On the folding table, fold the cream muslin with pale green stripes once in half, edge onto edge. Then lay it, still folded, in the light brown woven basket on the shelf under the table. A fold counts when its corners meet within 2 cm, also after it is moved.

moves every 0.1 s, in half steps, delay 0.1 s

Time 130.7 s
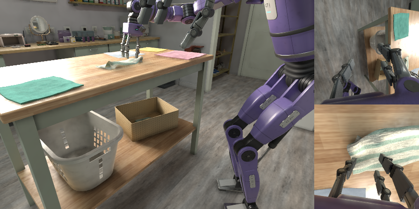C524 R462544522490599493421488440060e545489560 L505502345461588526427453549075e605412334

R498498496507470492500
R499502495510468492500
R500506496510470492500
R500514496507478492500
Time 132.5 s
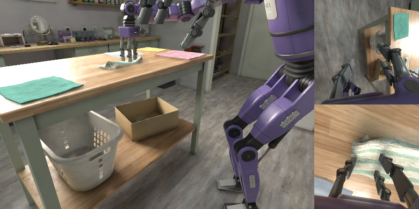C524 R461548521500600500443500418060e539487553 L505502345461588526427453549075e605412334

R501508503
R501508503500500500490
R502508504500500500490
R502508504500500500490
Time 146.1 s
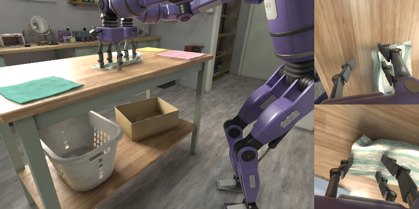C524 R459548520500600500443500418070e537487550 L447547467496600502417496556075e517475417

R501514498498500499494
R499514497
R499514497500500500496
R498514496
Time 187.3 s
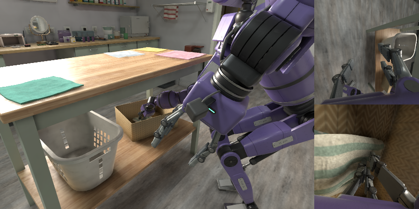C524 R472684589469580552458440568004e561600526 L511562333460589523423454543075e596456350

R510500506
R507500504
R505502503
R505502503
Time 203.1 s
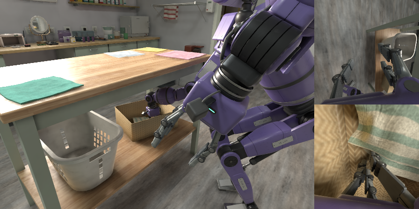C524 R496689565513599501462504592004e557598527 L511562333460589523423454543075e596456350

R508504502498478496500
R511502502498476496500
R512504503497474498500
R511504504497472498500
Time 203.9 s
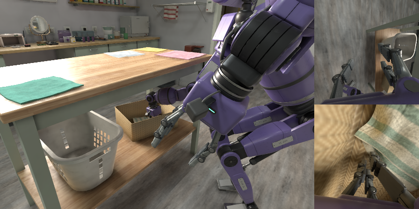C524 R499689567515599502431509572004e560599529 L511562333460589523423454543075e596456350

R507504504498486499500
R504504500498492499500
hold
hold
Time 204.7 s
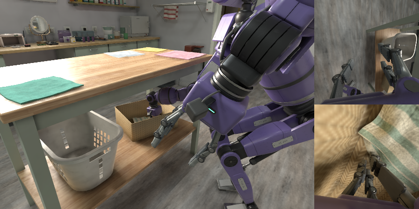C524 R500687567517599502425511566004e561600529 L511562334460589523423454543075e596456350

R500472500
R500470500
R500476500
R500486500
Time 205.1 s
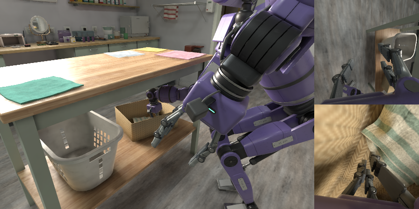C524 R500681567516599503425511566004e563601528 L511562333460589523423454543075e596456350

R500494500
hold
hold
R499498502502502504500
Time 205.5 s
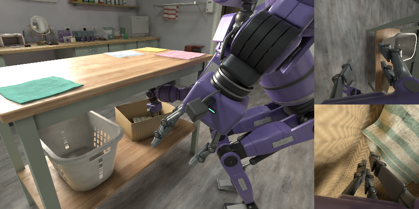C524 R500680567517599502425511566004e563601528 L511562333460589523423454543075e596456350

R496494502506504510500
R495488504510506518500
R494484506516508524500
R491484507518508525500
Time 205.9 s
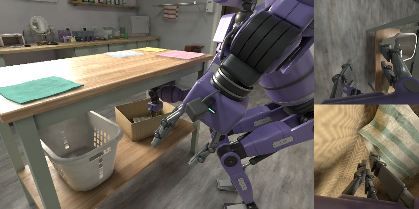C524 R499677568504599510428496569004e570605523 L511562334460589523423454543075e596456350

R486484508519508527500
R479486516519510527500
R469488521520512526500
R455490529519512523500
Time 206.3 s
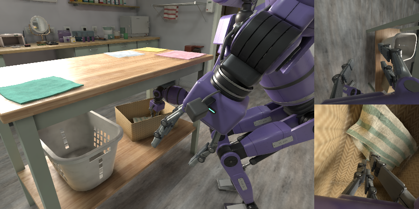C524 R494674571486596525437472572004e578607517 L511562333460589523423454543075e596456350

R445496535518512520500
R439500541519512518500
R440504543518512517500
R441510544518510517500
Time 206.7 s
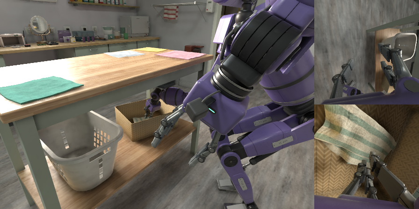C524 R481674580476589539449454572004e571605519 L511562333460589523423454543075e596456350

R444518544519506516500
R452524539515504514500
R464528530512504512500
R481528517
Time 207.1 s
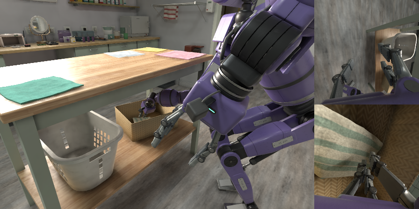C524 R471679589469581550457441568004e562601524 L511562334460589523423454543075e596456350

R495522504
R500516500
R502514501
R500510500
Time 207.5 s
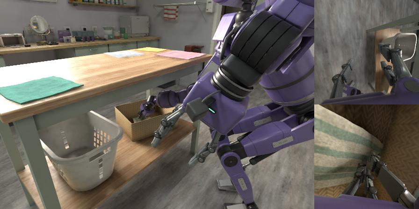C524 R470683589468580551458440568004e560599526 L511562333460589523423454543075e596456350

R500506500
hold
R502500501
R505502503
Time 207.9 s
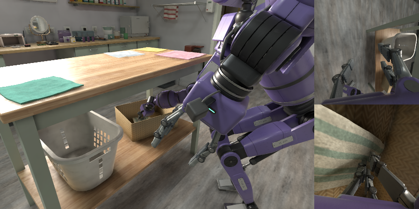C524 R470684589468580551458440568004e560599526 L511562334460589523423454543075e596456350

R510502506
R512500507
R513500505
R512500507
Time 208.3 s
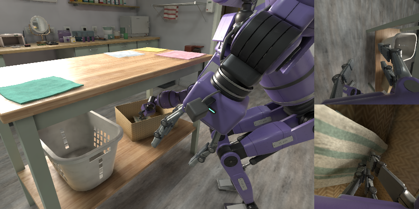C524 R473684591468580551458440568004e562600526 L511562333460589523423454543075e596456350

R512500507
R513502505
R513502505
R511500504
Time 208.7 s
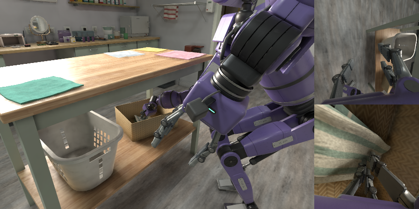C524 R475684592468580551458440568004e564602526 L511562333460589523423454543075e596456350

R511500504
hold
R503500502
hold
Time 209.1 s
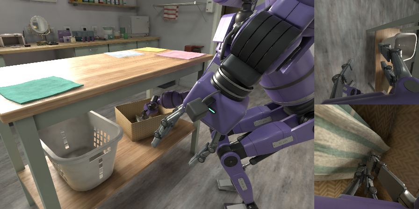C524 R477684593468580551458440568004e566602526 L511562334460589523423454543075e596456350

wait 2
R500500500502502501500
R502500501
R506500501
R510500503
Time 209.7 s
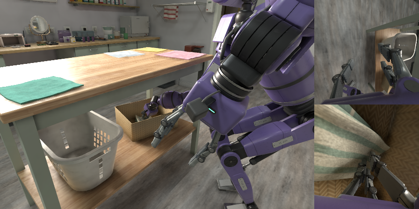C524 R477684593468580552459439568004e567603525 L511562333460589523423454543075e596456350

R510500503
R509498505
R510500503
R510502503
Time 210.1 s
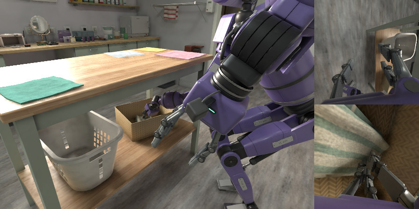C524 R479684594468580552459439568004e569604525 L511562333460589523423454543075e596456350

R507500504
hold
R500500500
hold
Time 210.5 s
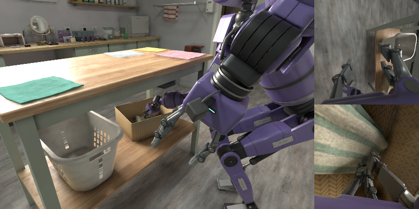C524 R481684594468580552459439568004e569604525 L511562333460589523423454543075e596456350

hold
R500492500
R502480497498500499500
R507466492495500497500e518508497
R513456487491500495500e523508493
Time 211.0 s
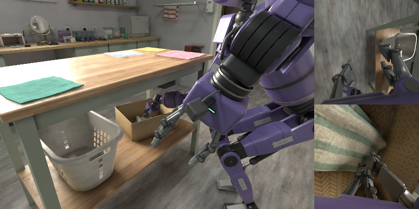C524 R481679593469581550458441569004e572605524 L511562334460589523423454543075e596456350

R521452480490500494500e523508488
R526454476486500492500
R530458476487500490500
R534462474487500490500
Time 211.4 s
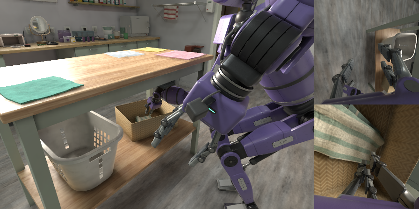C524 R487669588474587543455450574004e577607521 L511562334460589523423454543075e595456350

R532468473486500492500
R529474478488500493500
R523484485492500493500
R514490492
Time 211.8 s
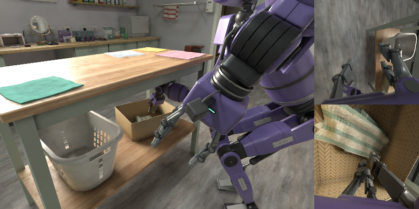C524 R493663583478591535452458577004e580608519 L511562333460589523423454543075e595456350

R506496497498500499500
hold
hold
hold
R495500492498500499500
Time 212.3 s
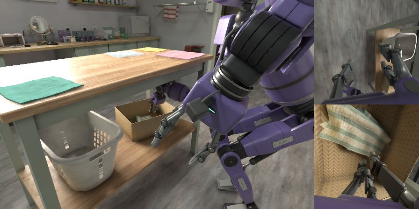C524 R494662583479591535452459578004e580608519 L511562334460589523423454543075e596456350

R488500481
R480502467497502498500
R474502457493502496500
R473502456494500494500
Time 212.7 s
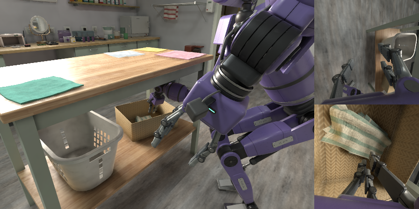C524 R491663578480592532452462579004e576607516 L511562334460589523423454543075e596456350

R477502461496500495500
R484502472497500498500
R490502485
R495502492
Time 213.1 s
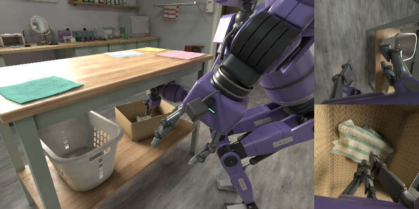C524 R486663570483594530451466580004e572606513 L511562333460589523423454543075e596456350

hold
hold
hold
R502502504498500499540
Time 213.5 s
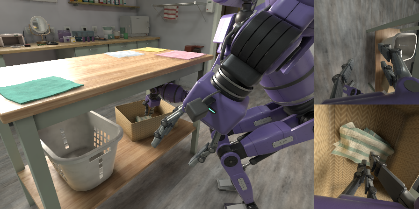C524 R486663570482594529451466580004e572606513 L511562333460589523423454543075e596456350

R504506505498500499540
R506512506498500499540
R509516508497500498540
R512518512497500498540
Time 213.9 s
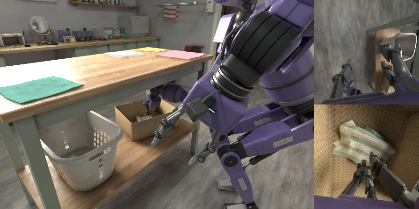C524 R487666571484595528451468581017e572606515 L511562333460589523423454543075e596456350

R512518512497498498540
R511520509497498498540
R510520511497500498540
R510520511497500498540
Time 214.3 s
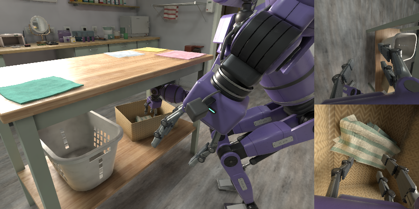C524 R490670573485596525450471581092e573606517 L511562333460589523423454543075e596456350

R513522510496500500536
R513528510497500498500
R512532512497500498500
R511538509
